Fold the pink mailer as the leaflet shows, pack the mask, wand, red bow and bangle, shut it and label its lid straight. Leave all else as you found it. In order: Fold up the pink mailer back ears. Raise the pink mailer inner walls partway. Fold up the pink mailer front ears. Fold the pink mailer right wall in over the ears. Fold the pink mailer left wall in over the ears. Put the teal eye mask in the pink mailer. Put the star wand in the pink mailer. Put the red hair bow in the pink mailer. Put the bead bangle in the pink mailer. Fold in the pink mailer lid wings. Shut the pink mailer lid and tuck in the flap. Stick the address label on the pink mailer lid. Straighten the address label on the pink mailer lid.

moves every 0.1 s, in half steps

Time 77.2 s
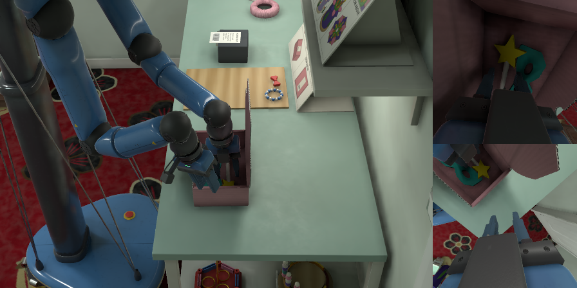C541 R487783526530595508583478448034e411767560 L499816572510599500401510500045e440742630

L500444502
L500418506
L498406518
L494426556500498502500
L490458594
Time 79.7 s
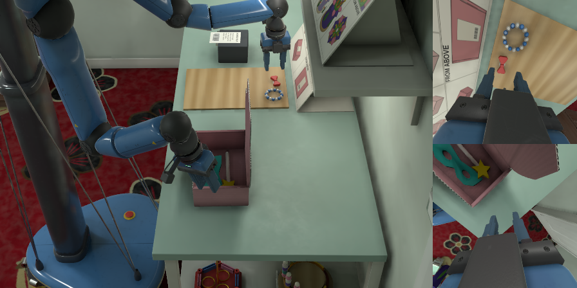C541 R487783526530595508583478448034e411767560 L542803688499600499401499488045e463741682

L510530510
hold
hold
hold
L500516498502498500500
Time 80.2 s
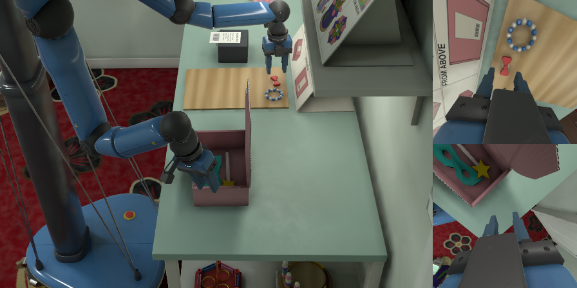C541 R487783526530595508583478448034e411767560 L544807689500600499401500488045e464739683

L500532498500496500500
L498536496500494500500
L498532496500494500500
L500530496500496500500
L500526496500496498500
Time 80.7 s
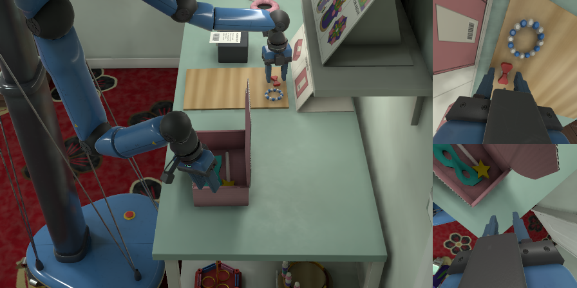C541 R487783526530595508583478448034e411767560 L544816688500600500401500483045e467737683

L498516498
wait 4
L500500500500500500460
L500500500500500500460
L500498500500500500460
hold
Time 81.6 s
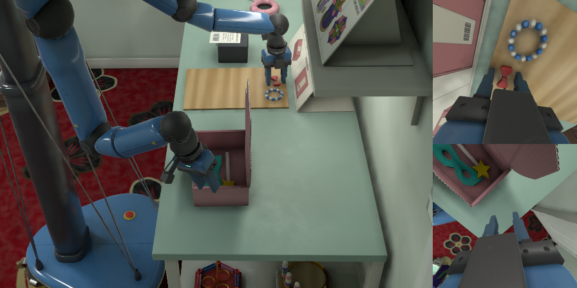C541 R487783526530595508583478448034e411767560 L543818688500600500402500482045e467737682

hold
L500500500500500500470
hold
hold
hold
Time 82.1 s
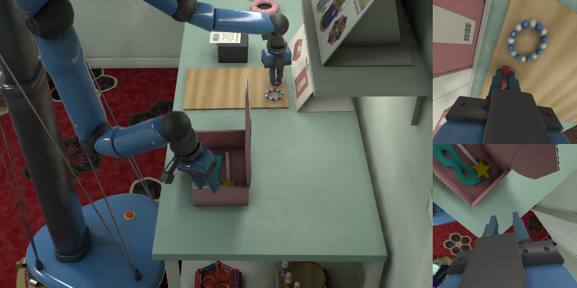C541 R487783526530595508583478448034e411767560 L543818688500600500402500482015e467737682

hold
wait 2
L500466500
L498432498500498500500
L484418482500490502500
L468422462500478502500
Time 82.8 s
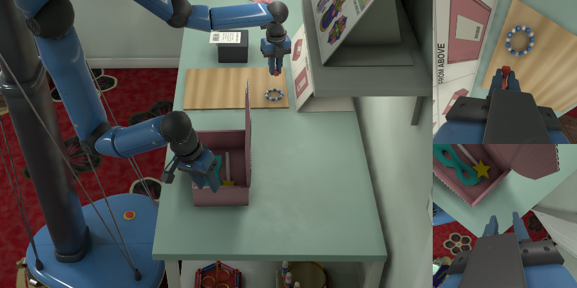C541 R487783527530595508583478448034e411767560 L542804685501600500403501477015e462741681

L448448440500466500500
L434476422500456502500
L428490414500450502500
L426492414498448502500
L424492412498448502500
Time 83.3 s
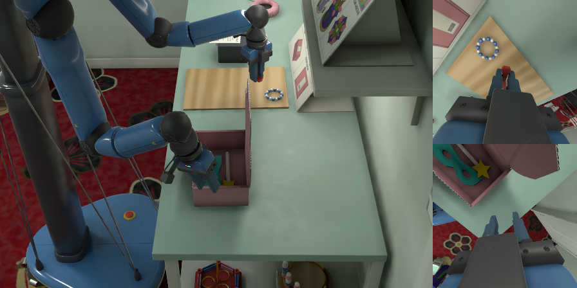C541 R487783526530595508583478448034e411767560 L523798664501600500422500438015e446754673

L426492412500448502500
L426492412498448500500
L426492412498448498500
L426494412496448496500
L428494410494450494500
